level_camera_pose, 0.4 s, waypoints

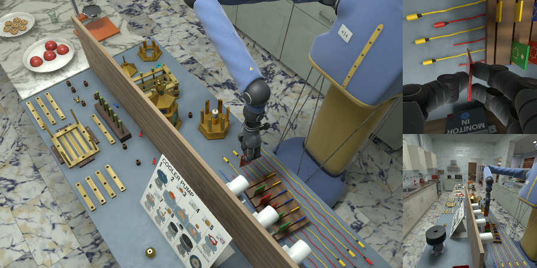R 189 1202 713, 2 100 -6, 39 -6 -92, 0, tips 0 -11 176, 15 10 178, -15 10 178. Base. Camera 2202, 0 83 56, 100 0 0
R547801428502600494539494408000t500500500i500500500m500500500 B500500500

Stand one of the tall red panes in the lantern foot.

R531787458501600494520494402000t500510496i500492497m500492497
